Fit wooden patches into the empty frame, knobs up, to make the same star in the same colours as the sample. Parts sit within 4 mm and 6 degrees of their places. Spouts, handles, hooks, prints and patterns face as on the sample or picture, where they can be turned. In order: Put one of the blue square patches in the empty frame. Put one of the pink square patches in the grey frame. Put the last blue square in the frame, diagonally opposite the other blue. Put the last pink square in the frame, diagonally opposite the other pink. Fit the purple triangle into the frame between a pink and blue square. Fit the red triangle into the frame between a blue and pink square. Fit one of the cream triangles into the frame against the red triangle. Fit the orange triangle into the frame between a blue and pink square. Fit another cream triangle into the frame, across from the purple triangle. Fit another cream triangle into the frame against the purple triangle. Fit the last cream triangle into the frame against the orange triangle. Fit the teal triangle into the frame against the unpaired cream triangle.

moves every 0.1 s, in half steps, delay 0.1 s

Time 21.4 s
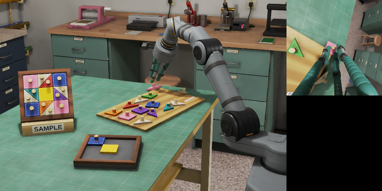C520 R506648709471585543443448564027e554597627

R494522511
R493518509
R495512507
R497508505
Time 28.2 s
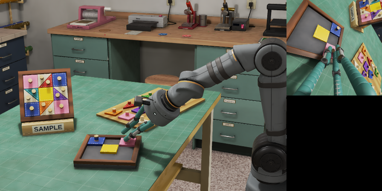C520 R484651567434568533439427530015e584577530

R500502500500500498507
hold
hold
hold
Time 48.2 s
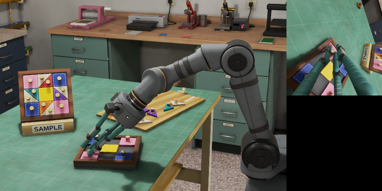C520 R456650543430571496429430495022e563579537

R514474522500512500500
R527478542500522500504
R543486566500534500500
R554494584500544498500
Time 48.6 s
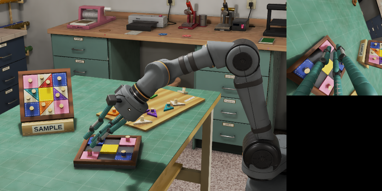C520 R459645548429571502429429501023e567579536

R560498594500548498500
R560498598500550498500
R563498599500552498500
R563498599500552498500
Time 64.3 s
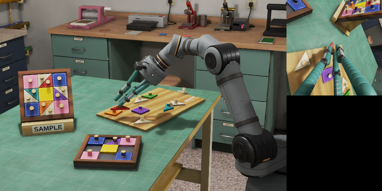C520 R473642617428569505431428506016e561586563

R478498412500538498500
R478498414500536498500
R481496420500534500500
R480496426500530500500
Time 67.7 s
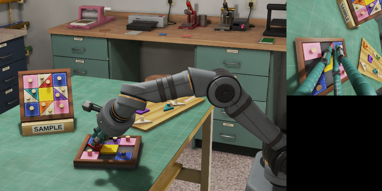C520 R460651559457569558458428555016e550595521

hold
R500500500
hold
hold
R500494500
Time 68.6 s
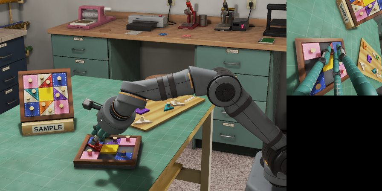C520 R460648560457569558458428555023e551594521

R518480548500502500504
R526488575500506500500
R533494592500506500500
R537498603500506500500
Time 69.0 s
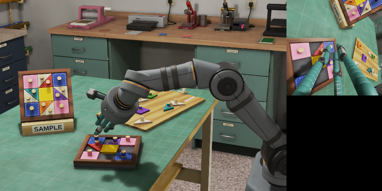C520 R463644569458569559459428556027e553591525

R539498605500508500500
R537498605500508500500
R538500607500508500500
R538498607500506500500
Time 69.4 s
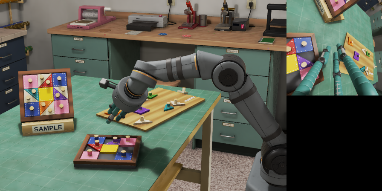C520 R472644595461569561463428558027e558588537

R540498607500506500500
R539498605500508500500
R537500605500508500500
R537498605500506500500
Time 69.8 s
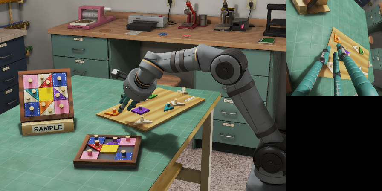C520 R481644619464569562466428560027e558587547

R540498607500506500500
R537498605502508500500e492510550
R535500606502508500500e489514555
R532504598500506500500e492512554
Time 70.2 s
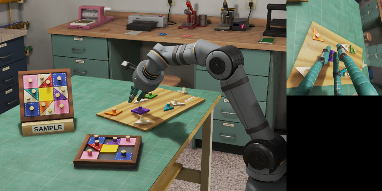C520 R488643639467569564468428562027e557587555

R528504589500504502500e492510552
R518508564500504502500
R509508541
R499506520
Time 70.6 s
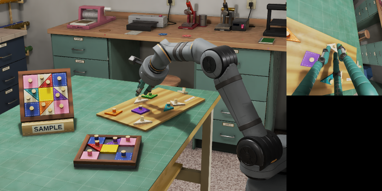C520 R494645659470570565471428564027e554590568

R500504510502500500500
R499504504
hold
hold
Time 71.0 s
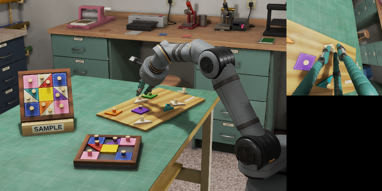C520 R493646661470569565471428563027e554591569

hold
R497506505
R496512511
R492518515
R491520518
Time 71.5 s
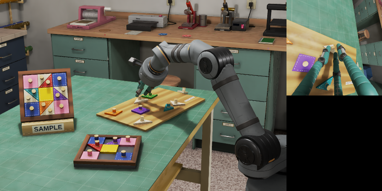C520 R493648663470569566471428563027e552592570

R493518517
R494512515
R495510509
R497506505
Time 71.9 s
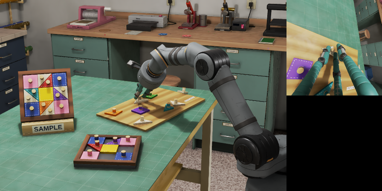C520 R491651666470569565471428563027e551594573

hold
R500500502
R500500502500500500488
R500500500
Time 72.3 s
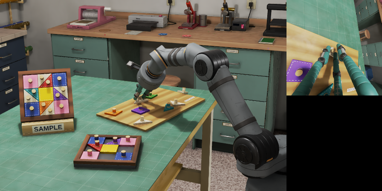C520 R491652667470569566471428563027e550594574

hold
hold
hold
hold
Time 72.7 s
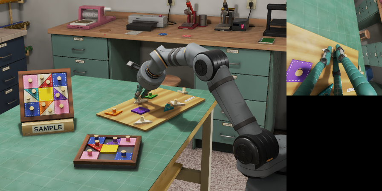C520 R491652667470569565471428563017e550594574

R500494500500500500483
R500486500
R500474498
R497464492500498500500
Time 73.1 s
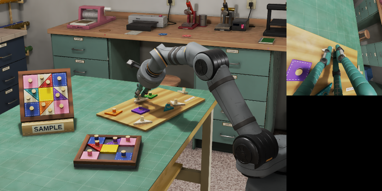C520 R491650667470569565471428563017e550594573

R492466475500490500500
R484472454500480500500
R476482427500468500500
R469492408500460500500
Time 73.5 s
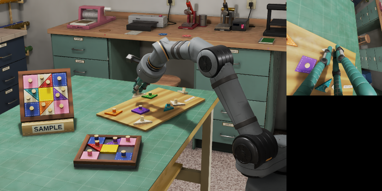C520 R488643659463569562464428559016e553590570

R465498396500456500500
R465498394498454500500
R464498392498452500500
R464498392498452500500
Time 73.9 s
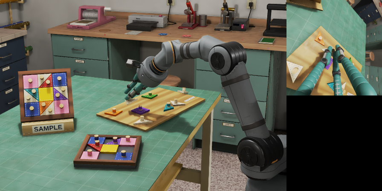C520 R480642633442569544445427542016e562585558

R462500391500452498500e517506477
R462500391500452498500e511508482
R464498390500452500500
R464498392498452500500
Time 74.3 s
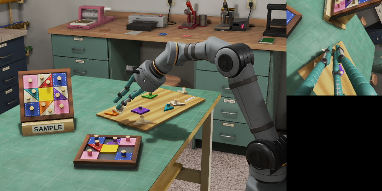C520 R472642609431569521434428519016e565585553

R462500393498452500500
R462500391500452500500
R462498393500452500500
R464498392498452500500
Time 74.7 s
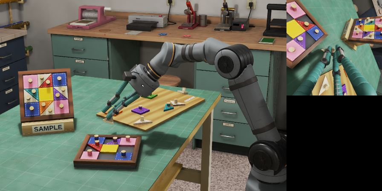C520 R465641585428569495431428495016e563586551

R463500395498452500500
R465502394500454500500
R468504404500458500500
R473506419498464500500
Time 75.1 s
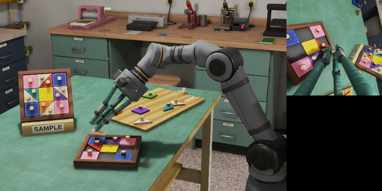C520 R457641562434570471436428472016e555588552

R481508442498474500500e472520502
R488508465498484500500
R495506483
R497506496500498500500
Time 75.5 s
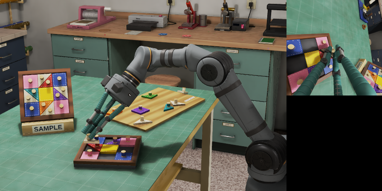C520 R454643554439569462441428464016e550591552

R500506500
hold
hold
hold
R500506502
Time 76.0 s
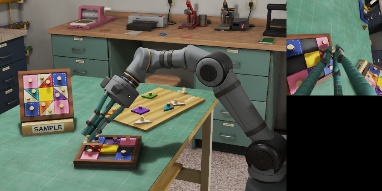C520 R454644553439569462441428464016e550591552

R500514502
R500518502500500502500
R500520500
R502520500
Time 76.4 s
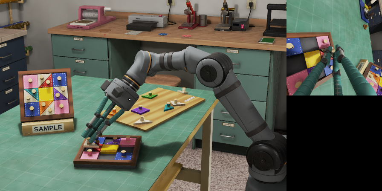C520 R454647554438569462441427464016e550592552

R500518500
R500514500
R500512498
R500508498
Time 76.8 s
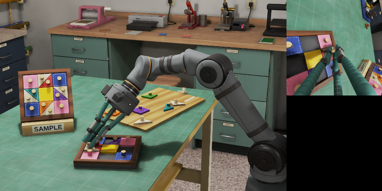C520 R454651554438569462441427464016e550593552

R500504498
hold
hold
R500502500500500500510
R500502500500500500506
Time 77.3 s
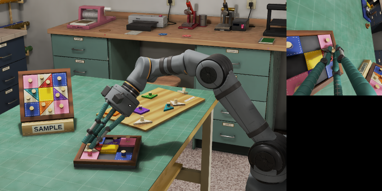C520 R454651553438569462441427464018e550593552

hold
hold
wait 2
R498496500
R500488500
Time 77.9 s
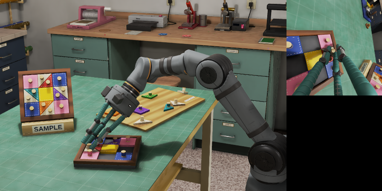C520 R454651553438569462441427464022e550593552

R500480502
R501472506
R505474521
R513480542500502500504
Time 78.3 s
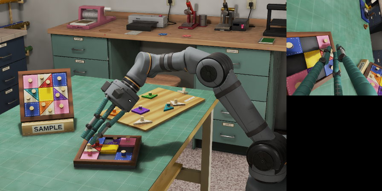C520 R455646555438569462441428464022e550592553

R519488568500504500500
R524494587500506500500
R526498597500506500500
R526498599500506500500
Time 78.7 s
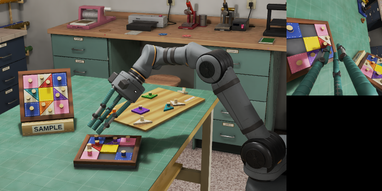C520 R460644573437569465440428466026e551591562

R526500597500506498500
R526500597500506498500e493518558
R528498597500506500500
R528498599500506500500
